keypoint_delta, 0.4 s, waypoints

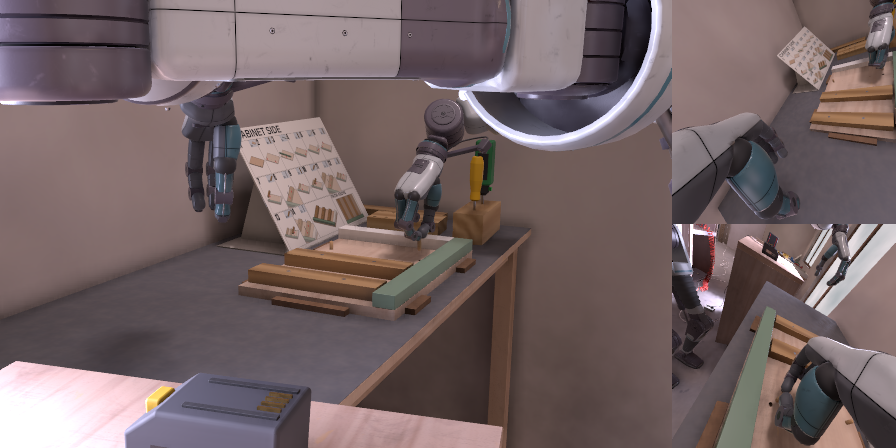R 164 347 1451, 0 100 0, -67 0 -75, 0, tips 24 46 133, 28 68 136, 9 55 81. L -170 195 1036, 0 100 0, 38 0 -93, 60, tips 21 -18 154, 29 -98 155, 6 -98 154. Base. Camera 1259, 0 21 98, 100 0 0

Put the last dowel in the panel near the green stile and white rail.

R502518498500500500500500500t501504498i501496498m500499501 L500500500498499504502499496t501500500i500500500m500500500 B500500500
